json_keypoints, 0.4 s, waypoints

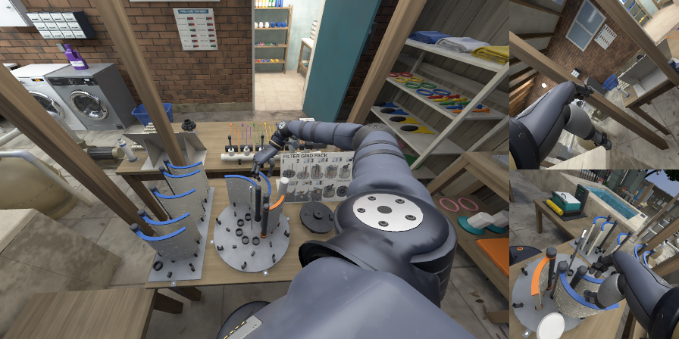R 464 -400 1038, -18 14 -97, 29 95 9, 34, tips 15 22 124, 24 71 126, 6 71 126, -10 40 65, -22 39 59. L 749 288 1283, 50 -4 -87, -75 49 -45, 96, tips 15 12 123, 21 -106 124, 4 -106 125, -13 -107 122, -28 -104 102. Base. Head -40 46. Camera 111 -52 1592, 53 -45 -72, -64 -77 0
{"right": {"points": [485.2, -417.3, 1154.7, 456.0, -425.8, 1035.5, 471.9, -374.0, 1040.3], "thumb": [15.2, 21.9, 124.0], "index": [23.9, 71.5, 125.6], "middle": [6.1, 71.3, 125.6], "ring": [-9.8, 40.3, 65.4], "little": [-21.5, 38.8, 59.3]}, "left": {"points": [689.2, 293.3, 1386.5, 705.7, 316.4, 1256.2, 792.2, 259.7, 1308.8], "thumb": [15.0, 12.0, 123.1], "index": [21.1, -105.7, 124.2], "middle": [4.0, -106.2, 125.3], "ring": [-12.6, -106.9, 121.5], "little": [-28.2, -104.4, 102.2]}, "base": [0.0, 0.0, 0.000], "head": [-0.699, 0.803]}

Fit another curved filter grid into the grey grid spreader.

{"right": {"points": [471.8, -273.4, 1175.2, 485.8, -286.8, 1053.7, 483.5, -232.8, 1059.7], "thumb": [15.4, 21.9, 124.0], "index": [23.8, 71.7, 125.6], "middle": [6.0, 70.8, 125.5], "ring": [-9.9, 40.1, 65.7], "little": [-21.2, 38.9, 59.2]}, "left": {"points": [689.8, 293.7, 1386.2, 706.2, 316.8, 1255.9, 792.7, 260.1, 1308.4]}}
